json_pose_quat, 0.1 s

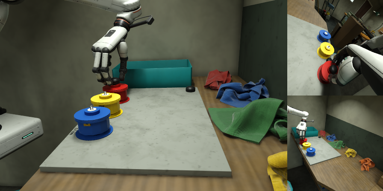R 452 322 903, 0 0 -100, -29 -96 0, 50, tips 21 31 177, 34 102 178, 9 102 178, -14 57 92, -31 57 83. Base. Camera 898 -397 1095, -40 87 -30, 92 40 -5
{"arm": {"position": [0.452, 0.322, 0.903], "rotation": [0.002, -0.989, 0.148, 0.002], "gripper": 0.050, "thumb": [0.021, 0.031, 0.177], "index": [0.034, 0.102, 0.178], "middle": [0.009, 0.102, 0.178], "ring": [-0.014, 0.057, 0.092], "little": [-0.031, 0.057, 0.083]}, "base": [0.000, 0.000, 0.000]}

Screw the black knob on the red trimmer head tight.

{"arm": {"position": [0.452, 0.322, 0.905], "rotation": [-0.002, -0.997, -0.078, -0.003], "ring": [-0.014, 0.057, 0.093], "little": [-0.030, 0.056, 0.083]}}
